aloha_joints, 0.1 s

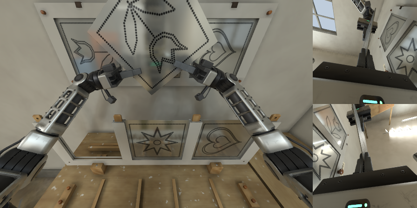R joints 54 28 -27 83 142 -61 -63, 512 -72 1308, -1 94 34, -100 -1 0, 2. L joints 54 29 -27 84 135 -62 -60, 511 65 1283, 1 -98 22, 100 1 0, 2. Torso joints 484. Base. Head 0 32. Camera 130 0 1379, 85 0 -52, 0 -100 0
[0.942, 0.505, -0.473, 1.471, 2.356, -1.089, -1.042, 0.02, 0.949, 0.487, -0.465, 1.443, 2.481, -1.061, -1.105, 0.02, 0.484, 0.000, 0.000, 0.000, 0.001, 0.552]

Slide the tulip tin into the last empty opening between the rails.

[0.942, 0.505, -0.473, 1.471, 2.357, -1.091, -1.042, 0.00, 0.949, 0.487, -0.466, 1.443, 2.481, -1.060, -1.106, 0.23, 0.484, 0.000, 0.000, 0.000, 0.001, 0.553]
